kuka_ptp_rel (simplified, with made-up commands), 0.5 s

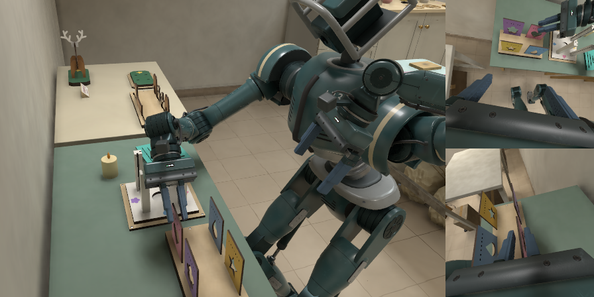R joints 55 12 -44 88 -108 75 -27, 521 70 121, 13 75 -65, 99 -17 0, 20. L joints 5 115 37 141 -57 71 46, 296 211 271, 39 -20 -90, -29 -95 9, 110. Torso joints 291. Base. Camera 774 666 671, -44 -74 -50, -87 48 6

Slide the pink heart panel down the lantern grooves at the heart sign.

R: PTP_REL {A1 -0.39, A2 -0.14, A3 -0.32, A4 -0.51, A5 -0.19, A6 -0.59, A7 -0.57}
R: GRIP(0.0)
